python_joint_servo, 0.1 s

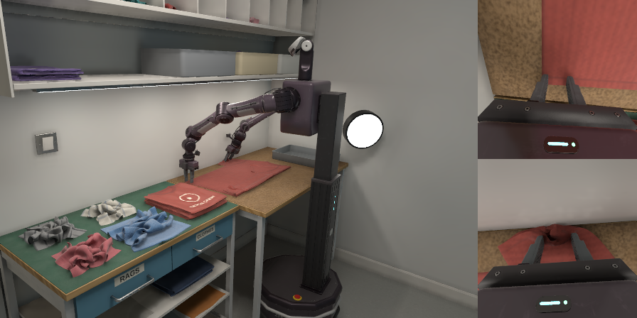R joints 73 28 -113 56 -33 -13 124, 676 -242 823, 47 -3 -88, -7 -100 0, 49. L joints 77 15 -127 34 -54 24 30, 617 262 819, 0 0 -100, -100 4 0, 32. Torso joints 823. Base. Camera -633 1777 1517, 50 -82 -28, -85 -52 3
right.servo_j([1.273, 0.484, -1.967, 0.975, -0.579, -0.228, 2.169])
right.gripper.move(0.049)
left.servo_j([1.340, 0.254, -2.218, 0.591, -0.938, 0.415, 0.516])
left.gripper.move(0.032)
torso.move(0.823)
base.move(0.000, 0.000, 0.000)

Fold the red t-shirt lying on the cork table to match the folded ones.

right.servo_j([1.269, 0.482, -1.967, 0.973, -0.575, -0.228, 2.168])
left.servo_j([1.336, 0.253, -2.219, 0.588, -0.935, 0.414, 0.516])
